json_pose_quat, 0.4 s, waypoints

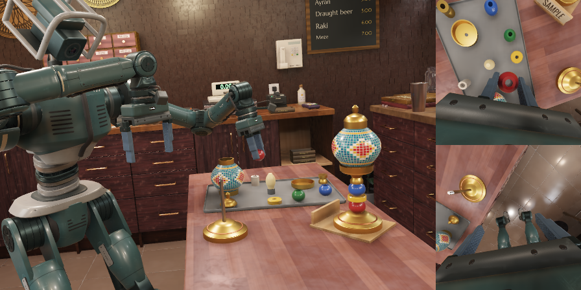R 416 -3 250, 0 0 -100, 0 -100 0, 110. L 437 421 154, 25 3 -97, 20 -98 2, 39. Base. Camera 1161 -618 430, -64 75 -18, 77 64 -8
{"right": {"position": [0.416, -0.003, 0.250], "rotation": [0.000, 1.000, 0.000, 0.000], "gripper": 0.110}, "left": {"position": [0.437, 0.421, 0.154], "rotation": [0.000, -0.987, -0.099, -0.124], "gripper": 0.039}, "base": [0.000, 0.000, 0.000]}

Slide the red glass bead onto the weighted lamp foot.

{"left": {"position": [0.459, 0.326, 0.184], "rotation": [0.052, -0.944, -0.306, -0.108], "gripper": 0.035}}
